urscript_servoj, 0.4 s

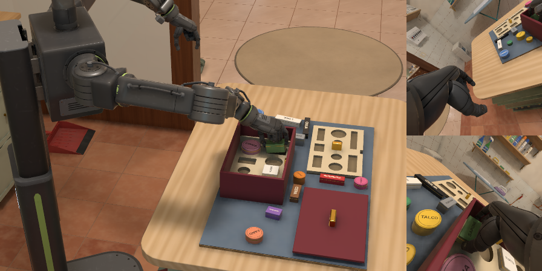R joints 90 41 -118 102 28 -73 118, 595 -224 59, 26 -6 -96, 83 -50 25, 35, tips 12 7 104, 12 70 105, 6 38 52, -9 35 47, -18 35 43. L joints 98 67 -92 131 65 -69 57, 464 198 212, 0 0 -100, -98 22 0, 32, tips 13 -8 104, 12 -70 106, 5 -37 62, -9 -34 55, -18 -33 50. Torso joints 747. Base. Camera -162 -1744 1180, 28 79 -54, 94 -34 -2
servoj([1.5716, 0.7139, -2.0660, 1.7864, 0.4900, -1.2712, 2.0626]) # right
rq_move(144) # right
set_thumb([0.012, 0.007, 0.104]) # right
set_index([0.012, 0.070, 0.105]) # right
set_middle([0.006, 0.038, 0.052]) # right
set_ring([-0.009, 0.035, 0.047]) # right
set_little([-0.018, 0.035, 0.043]) # right
servoj([1.7160, 1.1685, -1.6143, 2.2890, 1.1419, -1.2115, 0.9907]) # left
rq_move(152) # left
set_thumb([0.013, -0.008, 0.104]) # left
set_index([0.012, -0.070, 0.106]) # left
set_middle([0.005, -0.037, 0.062]) # left
set_ring([-0.009, -0.034, 0.055]) # left
set_little([-0.018, -0.033, 0.050]) # left
set_torso([0.747])
set_base([0.000, 0.000, 0.0000])

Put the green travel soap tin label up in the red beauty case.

servoj([1.5813, 0.7839, -2.0623, 1.7952, 0.5169, -1.1293, 2.1075]) # right
rq_move(193) # right
set_thumb([0.013, 0.020, 0.104]) # right
set_index([0.013, 0.058, 0.105]) # right
servoj([1.7240, 1.1683, -1.6088, 2.2875, 1.1544, -1.2180, 0.9861]) # left
rq_move(153) # left
set_thumb([0.012, -0.008, 0.104]) # left
set_ring([-0.009, -0.034, 0.054]) # left
set_little([-0.017, -0.033, 0.050]) # left
set_torso([0.744])
